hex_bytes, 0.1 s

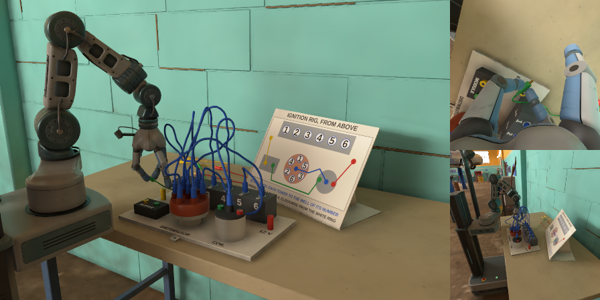R -247 449 1324, -3 100 3, 76 0 65, 8, tips 0 -14 157, 103 0 153, 0 13 157, -102 0 153. Base. Camera 529, -1 27 96, 100 2 0

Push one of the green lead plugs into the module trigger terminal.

78685883A8058207FDFFF800800800800800800800800800800800800800800800
